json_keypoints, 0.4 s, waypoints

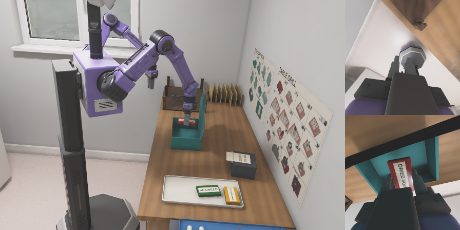R 496 -182 123, 0 0 -100, -58 -81 1, 50. L 464 280 168, -1 0 -100, 3 -100 0, 20. Base. Camera -248 -1392 835, 43 79 -43, 89 -45 6
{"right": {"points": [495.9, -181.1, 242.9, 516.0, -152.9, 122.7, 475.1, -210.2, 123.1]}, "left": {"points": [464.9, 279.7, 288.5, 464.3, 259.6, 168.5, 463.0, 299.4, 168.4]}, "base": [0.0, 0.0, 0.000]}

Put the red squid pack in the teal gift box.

{"right": {"points": [524.4, -134.4, 224.0, 539.5, -106.3, 103.9, 508.9, -162.9, 104.0]}, "left": {"points": [464.1, 278.9, 288.6, 464.2, 259.4, 168.6, 462.9, 299.2, 168.7]}, "base": [0.0, 0.0, 0.001]}
